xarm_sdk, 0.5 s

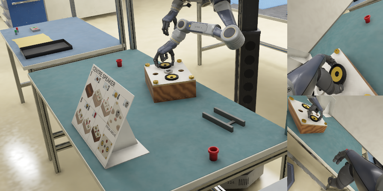R 339 -150 1002, 0 0 -100, 76 65 0, 50, tips 14 14 124, 23 79 125, 6 80 125, -10 40 66, -22 39 59. L 382 252 936, 0 1 -100, -99 -13 0, 65, tips 15 -6 124, 24 -86 125, 6 -86 125, -10 -42 56, -22 -42 51. Base. Camera 356 2092 1630, 8 -90 -43, -100 -5 -8
right.set_servo_cartesian([338.5, -149.9, 1001.6, -179.8, -0.2, 130.2])
right.set_gripper_position(446)
right.move_thumb(14.4, 14.1, 124.1)
right.move_index(23.5, 79.3, 125.1)
right.move_middle(6.3, 79.5, 125.4)
right.move_ring(-10.0, 40.2, 66.0)
right.move_little(-21.8, 39.1, 59.2)
left.set_servo_cartesian([382.1, 251.6, 936.0, -179.9, 0.3, -82.3])
left.set_gripper_position(575)
left.move_thumb(14.7, -6.4, 124.4)
left.move_index(23.6, -86.3, 125.4)
left.move_middle(6.4, -86.4, 125.4)
left.move_ring(-10.0, -42.5, 56.1)
left.move_little(-21.7, -41.6, 51.2)
base.move(0.0, 0.0, 0.0)

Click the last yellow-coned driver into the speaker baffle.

right.set_servo_cartesian([338.4, -149.8, 1001.6, -179.8, -0.2, 130.2])
left.set_servo_cartesian([382.3, 251.7, 932.7, -179.8, 0.3, -81.8])
left.set_gripper_position(447)
left.move_thumb(15.0, -11.2, 124.5)
left.move_index(23.4, -84.2, 125.4)
left.move_middle(5.7, -83.1, 125.1)
left.move_ring(-10.2, -42.8, 55.8)
left.move_little(-21.3, -41.6, 51.3)
